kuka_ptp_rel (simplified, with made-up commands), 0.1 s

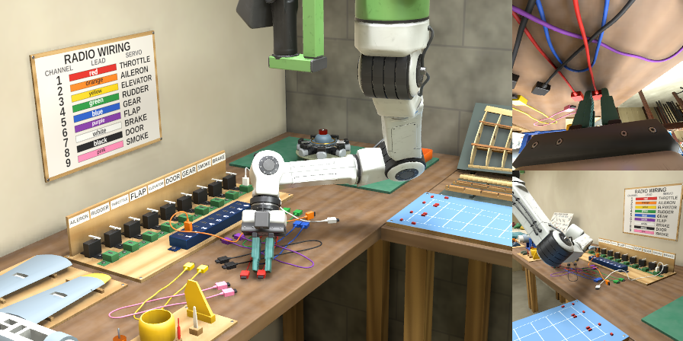R joints 76 48 -113 113 -103 80 104, 572 122 22, -28 50 -82, -87 -49 0, 17. Torso joints 510. Base. Camera -406 1360 756, 59 -74 -31, -79 -61 -3

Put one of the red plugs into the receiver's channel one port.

PTP_REL {A1 -0.39, A2 0.81, A3 1.33, A4 1.82, A5 0.42, A6 0.66, A7 1.99}
GRIP(0.0)
